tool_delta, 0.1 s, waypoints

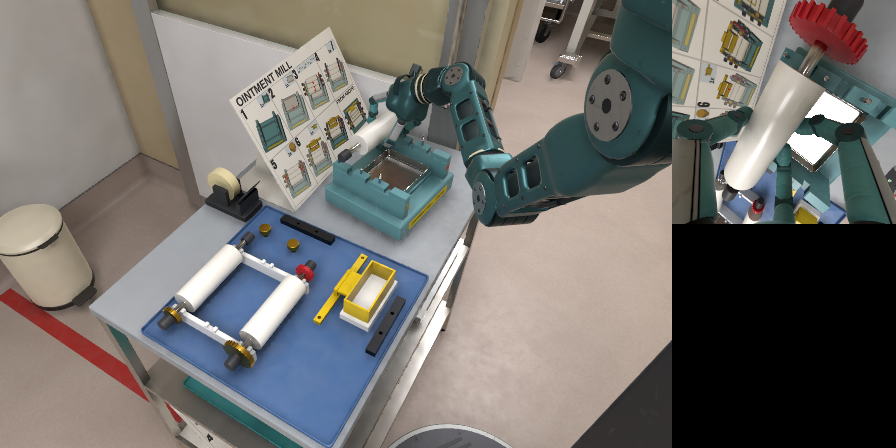R 119 652 924, -30 92 26, 70 40 -59, 45, tips 0 -48 153, 19 11 148, -19 11 148. Base. Camera 825, 0 72 70, 100 0 0

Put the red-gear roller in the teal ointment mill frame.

R496503518503499498486t500539487i483485489m517485488 B500500500
